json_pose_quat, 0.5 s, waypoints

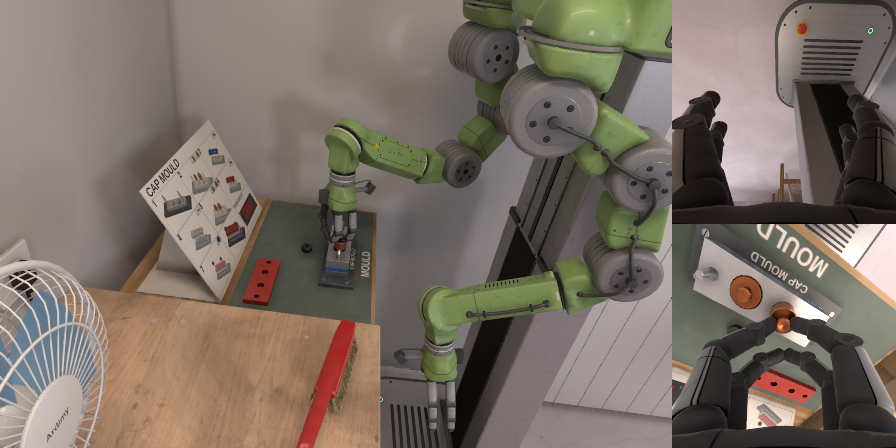R 353 -83 899, 0 0 -100, -50 87 0, 11, tips 18 -14 146, 18 13 146, -18 6 143, -18 -6 143. L 98 190 695, -17 0 -99, 0 -100 0, 126, tips 18 74 147, 18 -74 147, -18 -74 147, -18 74 147. Base. Camera 368 857 1520, -1 -85 -53, -99 -5 10
{"right": {"position": [0.353, -0.083, 0.899], "rotation": [0.002, -0.259, 0.966, 0.002], "gripper": 0.011, "thumb": [0.018, -0.014, 0.146], "index": [0.018, 0.013, 0.146], "middle": [-0.018, 0.006, 0.143], "ring": [-0.018, -0.006, 0.143]}, "left": {"position": [0.098, 0.190, 0.695], "rotation": [0.001, -0.996, 0.000, 0.086], "gripper": 0.126, "thumb": [0.018, 0.074, 0.147], "index": [0.018, -0.074, 0.147], "middle": [-0.018, -0.074, 0.147], "ring": [-0.018, 0.074, 0.147]}, "base": [0.000, 0.000, 0.000]}

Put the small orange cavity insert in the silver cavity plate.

{"right": {"position": [0.354, -0.084, 0.891], "rotation": [0.001, -0.260, 0.966, 0.001], "gripper": 0.000, "thumb": [0.018, -0.004, 0.142], "index": [0.018, -0.002, 0.139], "middle": [-0.018, 0.000, 0.140], "ring": [-0.018, 0.000, 0.140]}}
